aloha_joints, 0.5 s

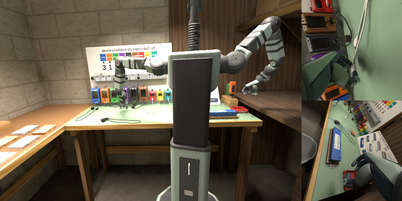R joints 152 36 -46 117 -37 -34 -103, 333 -378 174, 0 0 -100, 42 91 0, 14, tips 14 21 90, 14 58 91, 5 37 62, -9 33 55. L joints 142 75 -46 94 -37 27 -111, 310 647 32, 10 65 -76, -99 15 0, 6, tips 15 -25 90, 16 -50 92, 6 -37 56, -8 -34 50. Torso joints 829. Base. Camera -885 -40 447, 92 31 -25, 30 -95 -5
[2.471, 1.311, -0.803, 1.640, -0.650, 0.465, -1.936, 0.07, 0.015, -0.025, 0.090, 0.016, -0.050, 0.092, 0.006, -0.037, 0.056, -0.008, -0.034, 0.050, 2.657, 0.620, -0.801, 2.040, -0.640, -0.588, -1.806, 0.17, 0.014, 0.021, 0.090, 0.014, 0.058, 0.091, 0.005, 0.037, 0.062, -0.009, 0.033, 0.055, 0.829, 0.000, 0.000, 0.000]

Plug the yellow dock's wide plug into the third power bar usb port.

[2.526, 0.965, -1.222, 2.068, -1.157, 0.418, -2.159, 0.00, 0.017, -0.044, 0.080, 0.020, -0.031, 0.079, 0.006, -0.038, 0.052, -0.008, -0.036, 0.047, 2.657, 0.620, -0.800, 2.040, -0.640, -0.589, -1.805, 0.18, 0.014, 0.020, 0.091, 0.014, 0.058, 0.091, 0.005, 0.037, 0.062, -0.009, 0.033, 0.055, 0.829, 0.000, 0.000, -0.001]
